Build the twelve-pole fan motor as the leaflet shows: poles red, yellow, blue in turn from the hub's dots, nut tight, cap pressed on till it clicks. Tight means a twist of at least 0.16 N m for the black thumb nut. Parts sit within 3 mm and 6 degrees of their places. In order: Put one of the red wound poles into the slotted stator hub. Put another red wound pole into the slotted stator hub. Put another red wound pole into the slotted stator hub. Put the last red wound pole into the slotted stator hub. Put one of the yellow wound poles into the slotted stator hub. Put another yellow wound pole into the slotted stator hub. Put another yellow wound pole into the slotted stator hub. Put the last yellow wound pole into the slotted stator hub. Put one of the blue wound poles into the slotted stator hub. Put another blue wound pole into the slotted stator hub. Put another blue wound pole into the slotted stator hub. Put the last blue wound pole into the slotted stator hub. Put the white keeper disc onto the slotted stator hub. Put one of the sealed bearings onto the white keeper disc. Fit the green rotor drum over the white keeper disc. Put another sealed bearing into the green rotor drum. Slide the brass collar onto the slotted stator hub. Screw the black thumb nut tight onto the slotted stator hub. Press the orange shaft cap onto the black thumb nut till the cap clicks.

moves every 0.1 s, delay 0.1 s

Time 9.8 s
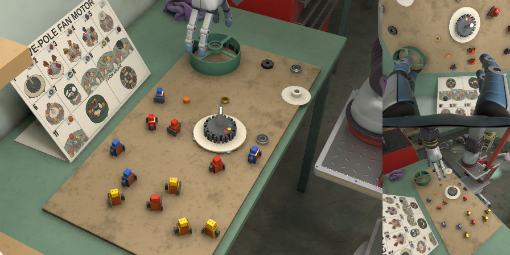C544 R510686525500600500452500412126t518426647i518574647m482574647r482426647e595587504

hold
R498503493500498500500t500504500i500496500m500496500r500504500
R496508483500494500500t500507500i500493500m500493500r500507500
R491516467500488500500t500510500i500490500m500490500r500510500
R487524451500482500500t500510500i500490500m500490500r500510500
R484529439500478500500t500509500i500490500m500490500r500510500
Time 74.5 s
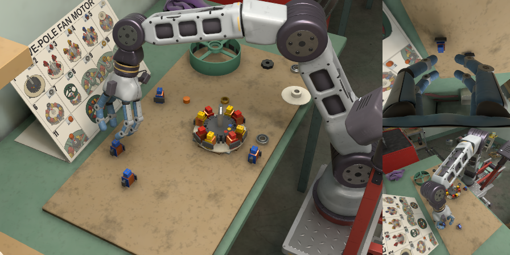C544 R448725478477592468580499440033t518476647i518524647m482524647r482476646e556659486

R498506500
hold
hold
R501500500
R501501500t500502500i500497499m500498500r500501500
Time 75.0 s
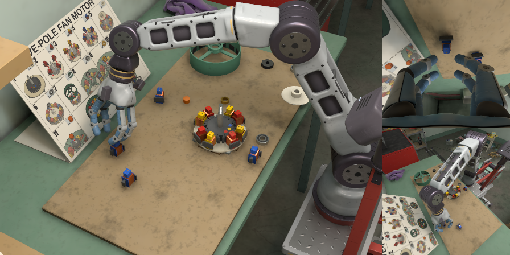C544 R447727478475591468580500439033t518476647i518524647m482524647r482476646e556659486

R501504500t500505500i500494499m500495500r500505500
R501508500499500500500t500505500m500495500
R501513500t500505500i500495500m500495500r500505500
R501516500t500505500i500496500m500495500r500505500
R501515500t500505500i500496500m500495500r500505500
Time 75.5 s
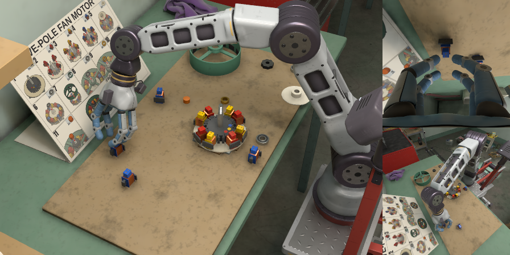C544 R448732478475591467580499439019t518483647i518518646m482518647r482481646e556659487

R500510500t500505500i500496500m500495500r500505500
R500505500t500505500i500496500m500495500r500505500
Rt500504500i500496500m500495500r500505500
Rt500501500i500499500m500499500r500501500
Rt500505498i500494498m500494498r500505498
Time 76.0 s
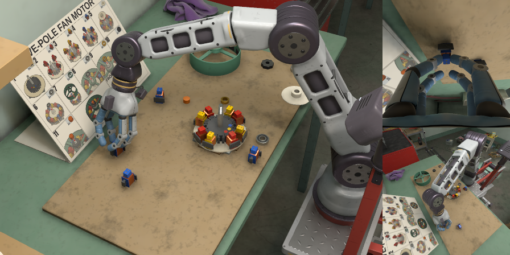C544 R448735478475591467580500439011t519487647i518515647m482512647r482488647e555659487

R500500500t500509496i500488495m500490495r500510495
R500498500t500511495i500485494m500487494r500513494
R500494500
R502489500500503499500t500511496i500484494m500491497r500508497
R510484501500511499500
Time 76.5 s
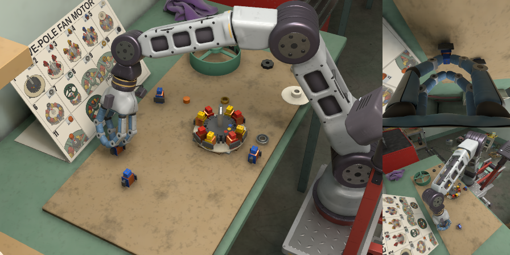C544 R448733478475591467579499438009t519489646i518513646m482506644r482494644e556659487

R520479502500522500500
R531479503500534500500t500511495m500492496
R539482503500542500500
R542486503501545500500t500510495i500486494m500493496r500507497
R541488503501544500500
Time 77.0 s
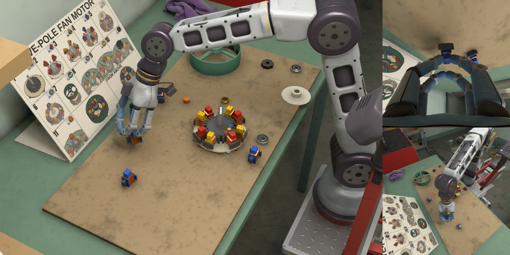C544 R463724480461591487531499405009t519489647i518514647m482505644r482493644e580649482

R540491503500543499500t500510496
R541491504500542499500i500484493m500492496r500508496
R541492504500543499500
R543493503500545500500t500511495
R545493503500546500500
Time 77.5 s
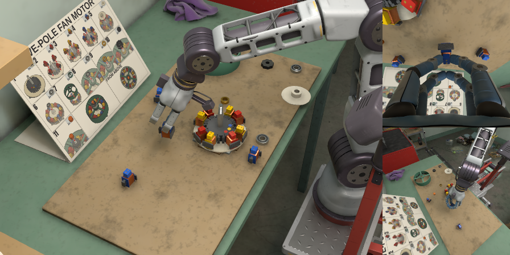C544 R485720482463591517457500410009t519488647i518513646m482505644r482494644e600646479

R548493503500548499500
R549495503500550499500
R550498503500551499500
R549501502500549499500
R539508501500538499500
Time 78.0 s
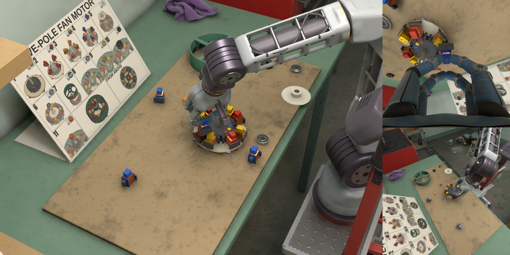C544 R510718485488591539404499473009t519489647i518513646m482505644r482494644e609645480

R526515500500526499500
R513516500499513499500
R504513499499505499500
R500507500
hold
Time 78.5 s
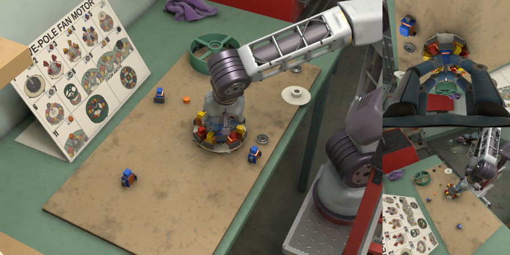C544 R517724485499591541400500497009t519489647i518513646m482505644r482494644e608645480

hold
hold
R501502499
R502505499501500500500
R502508499
R501511500
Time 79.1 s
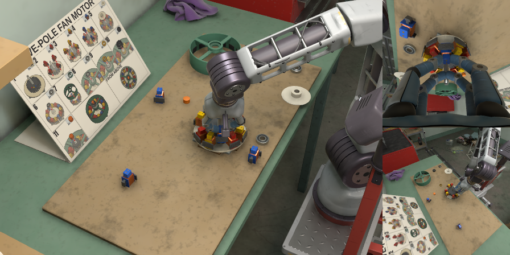C544 R518725485499591541400500497009t519489647i518513646m482505644r482494644e608645480

R500512500
R500512500
R500511500
R500510500
R500506500
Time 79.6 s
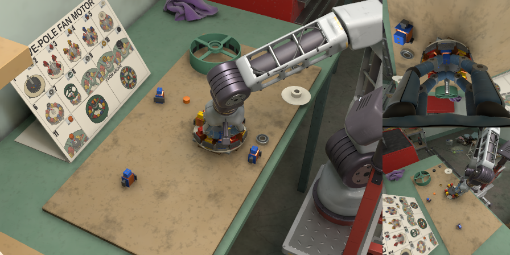C544 R518731485499591541400500497009t519489647i518513646m482505644r482494644e606645479

hold
hold
Rt500506498i500492497m500496498r500504498
R500499500t501500500i500499500m500499500r500501500
R500496499t500499500i500501500m500501500r500499500
R500492498500501500500
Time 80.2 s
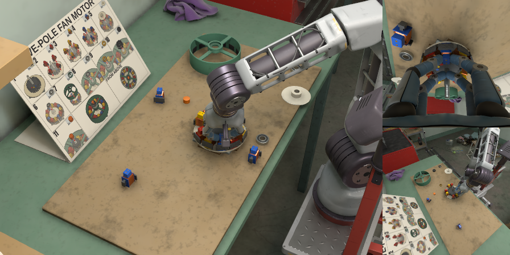C544 R518732485499591541400500497012t519487647i518514647m482506645r482493644e606645479

R502486497498502500500t499500500i500501500m500501500r500499500
R506482497494504500500t500499500m500501500r500499500
R517484497485510501500t500495500i500505500m500507501r500494501
R528489496476517501500t500492499i500508500m500512501r500489501
R537495496468522504500t500490500i500510500m500515502r500486502
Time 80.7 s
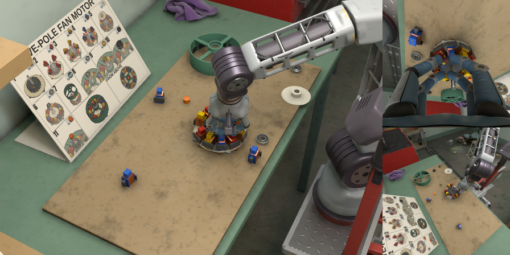C544 R525725482502597523401500511020t519482647i518518647m482512645r482487645e615646481

R540501495465525507500t500493500i500507500
R537508495469523509500i500503500m500507501r500493501
R529513495477517508500
R517514497487510505500m500502500
R507512499494504502500
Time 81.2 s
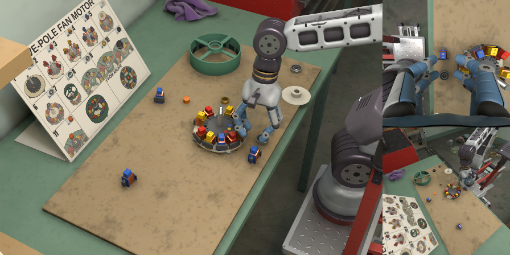C544 R540729479489597478410500543033t519476647i518525647m482524647r482476646e637650472

R501507499
R500503500500500500500
hold
hold
R500504500t500503500i500498500m500498500r500501500
R501509500t500506500i500495500m500495500r500505500
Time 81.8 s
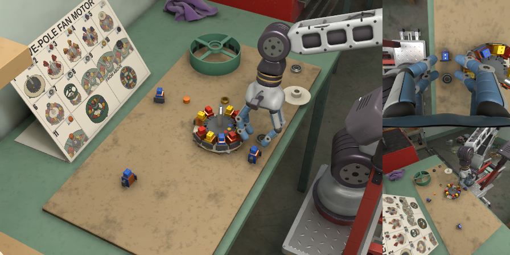C544 R540731478489597476410500544033t519476647i518525647m482524647r482476646e637650472

R501514500i500495500
R501516500t500506500i500495500m500495500
R500514500t500506500i500495500m500495500r500505500
R500510500t500506500i500495500m500495500
Rt500506500i500495500m500495500r500504500
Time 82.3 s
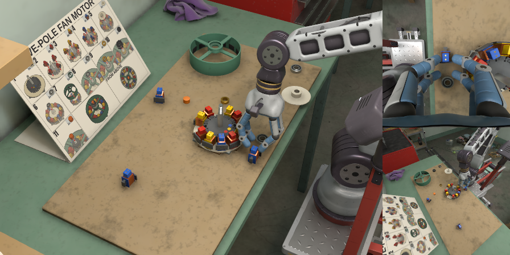C544 R541737478489597476410500544017t519485647i518518647m482518647r482482646e636650472

Ri500495500m500495500r500505500
Rt500501500i500495500m500495500
Ri500500499m500496500r500505500
R500499500t500505498i500495498m500497499r500503499
R500498500t500510496i500490496m500492496r500507497
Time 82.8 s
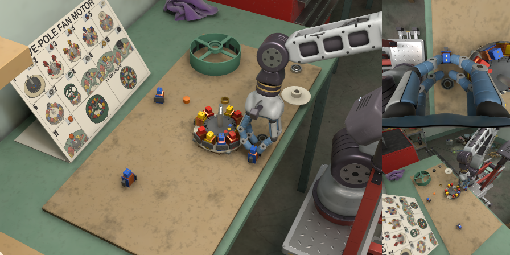C544 R541738478489597477410500544012t519487648i518515647m482511647r482488646e636650472

R500495500t500513494i500484493m500488493r500512494
R500491501500499500500t500512495i500483493m500489495
R501483507500498500500
R502475516500496500500
R502471531500492500500
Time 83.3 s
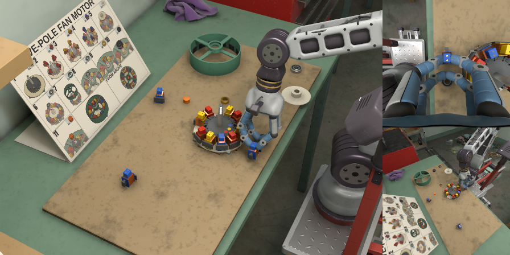C544 R541733480489597476409500542009t519490647i518514646m482505644r482493644e636650471

R500471543500489500500
R494475551500486499500
R485479552500484499500
R471486549501482499500
R460491542501482500500
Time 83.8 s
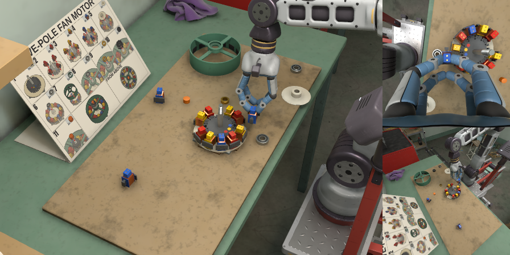C544 R538720503495596474402500521009t519490647i518514646m482505644r482493644e618646472

R453500531500484500500
R454509522500487500500
R465517513501491500500
R480520507501495501500
R492516502500498501500
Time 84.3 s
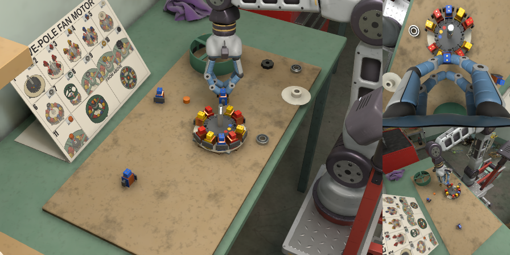C544 R518723516501597474400501498009t519490647i518514646m482505644r482493644e597646485

R498511500
R500505500
R500502500
hold
hold
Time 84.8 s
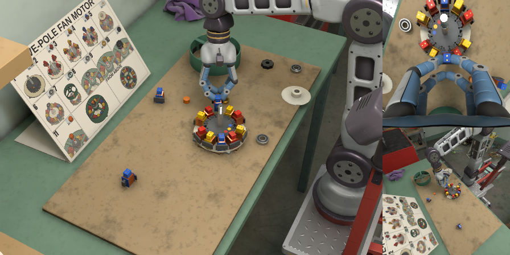C544 R516727516501596474400500497009t519490647i518514646m482505644r482493644e595646486

R502501500
R503503500499500500500
R502507500
R501511500499500500500
R501513500
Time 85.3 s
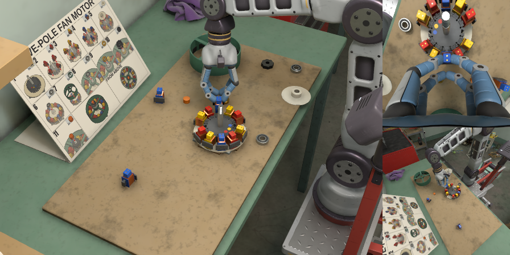C544 R517730516501596473400500497009t519490647i518514646m482505644r482493644e595646486

R501513500
R500512500
R500510500
R500506500
hold
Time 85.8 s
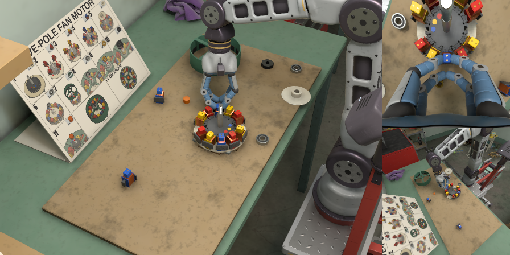C544 R517735516501596472400500497009t519489647i518514646m482505644r482493644e594646487

hold
Rt500509497i500488496m500495498r500506498
R500499500t500503499i500496499m500498499r500502499
R500496501t500499500i500501500m500501500r500499500
R499491502
R497484504501501500500i500501500m500501500r500499500
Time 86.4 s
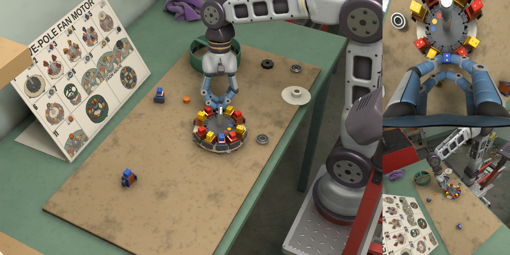C544 R517734516501596472400500497012t519488647i518516647m482506644r482492644e594646487

R492480507504501500500t500499500m500501500r500499500
R477479512511503500500t500496500i500503500m500505501r500496501
R462481516518504500500t500493500i500506500m500510502r500491502
R450485519523505500500t500490499i500509500m500514502r500487502
R444489521526506500500t500491500i500509500m500513502r500488502
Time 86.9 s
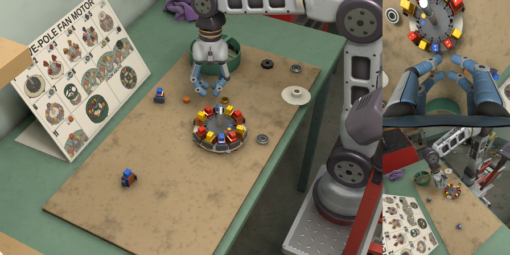C544 R506724522500600490400500501020t519483647i518519647m482513645r482486645e588647488

R441494521528506499500t500494500i500505500r500492501
R442498520528506498500i500501500
R450506517524505498500m500502500r500498500
R461513514519504499500
R478514508511502500500m500501500r500499500
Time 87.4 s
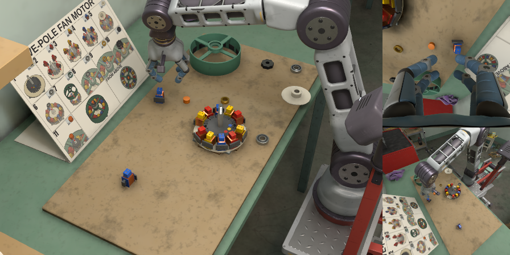C544 R479723534505594533401501511034t519475647i518525647m482524647r482476647e565654490

R491513503505501500500
R499507501
hold
hold
R501504500t500503500i500498500m500498500r500502500
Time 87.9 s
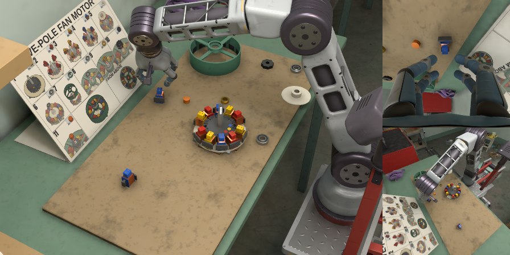C544 R475728535506591540401500513034t519475647i518525647m482524647r482476647e563656490

R501508500t500506500i500494500m500495500r500506500
R501513500
R501516500t500506500i500494500m500495500r500506500
R501515500t500506500i500494500m500495500r500506500
R501510500t500506500i500494500m500495500r500506500
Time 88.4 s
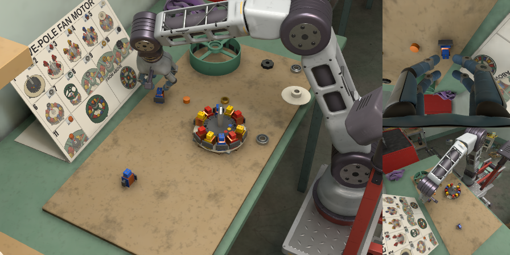C544 R475733535506591540401500513020t519482647i518519647m482519647r482482647e562656490

Rt500506500i500494500m500495500r500506500
Ri500494500m500495500r500505500
Rt500501500i500499500m500495500
Rt500505498i500493497m500496498r500505498
Rt500509496i500488495m500492496r500509496
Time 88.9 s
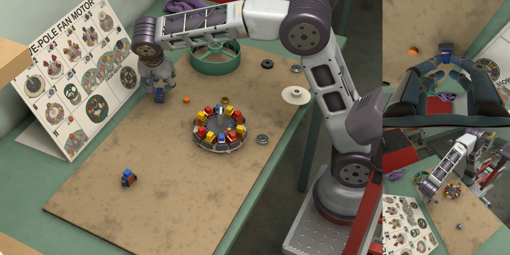C544 R476735535505591540401500513011t519487648i518514648m482512647r482489647e562656490

R500498500t500511495i500486493m500491495r500511494
R500494500i500486494
R501489498500502501500t500511495i500485493m500493497r500507496
R508483490500511500500i500484493m500492497r500507497
R517477479500523500500
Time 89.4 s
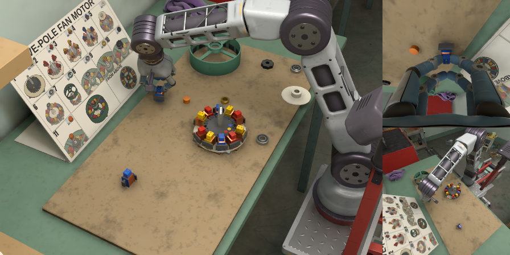C544 R476732535506591540401500515009t519488647i518513647m482507644r482495644e563655489

R526476467500536500500
R534478458500546500500
R537482452500551499500
R538484451499552499500
R536488451499551499500
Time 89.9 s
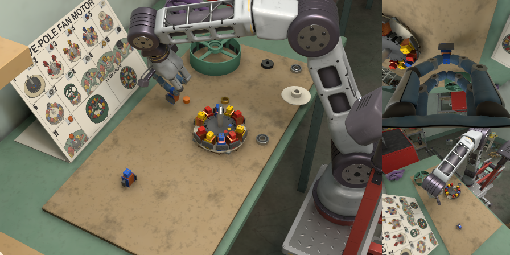C544 R492721515530591527435499576009t519488647i518513647m482507644r482495644e567653485

R534493454499549499500
R526503464500538499500
R517510476499526499500
R508513488499513499500
R503512496
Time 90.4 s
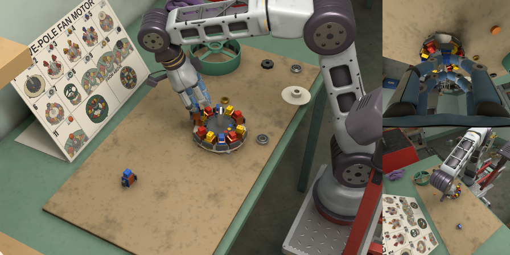C544 R505721496541591502495500600009t519488647i518513647m482507644r482495644e573651484

hold
R500503500
hold
hold
R501502500500501501500
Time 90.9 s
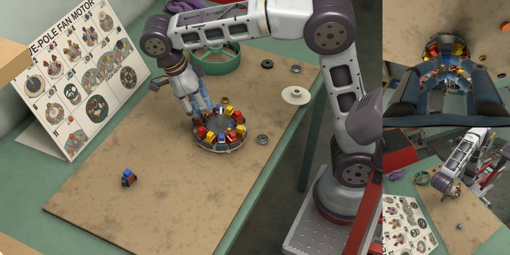C544 R506724496541591501497500600009t519488647i518513647m482507644r482495644e572651484

R501504500
R501508500
R500511500
R500512500
R500512500
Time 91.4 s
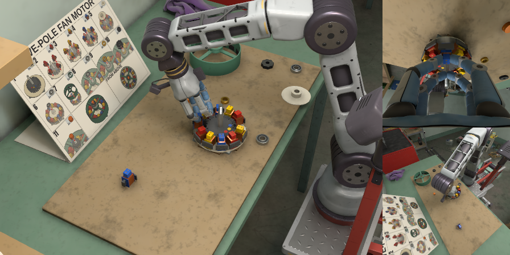C544 R506728496541591501497500600009t519488647i518513647m482507644r482495644e572651484

R500511500
R500509500
R500505500
hold
hold
